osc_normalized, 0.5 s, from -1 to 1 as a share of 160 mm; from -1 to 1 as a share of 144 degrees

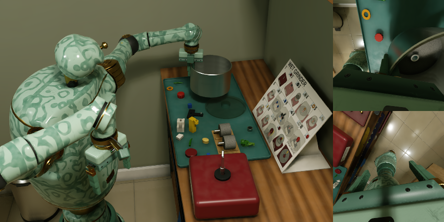R 312 -227 328, 1 0 -100, -29 -96 0, 110. L 257 676 153, -4 -2 -100, 97 22 -4, 4. Base. Camera 767 -914 1091, -31 76 -57, 94 34 -6

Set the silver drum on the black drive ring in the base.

[0.000, 0.000, 0.000, 0.000, 0.000, 0.000, -1.00, 0.290, -0.558, 0.222, 0.000, -0.001, -0.107, 1.00, 0.000, 0.000, 0.000]
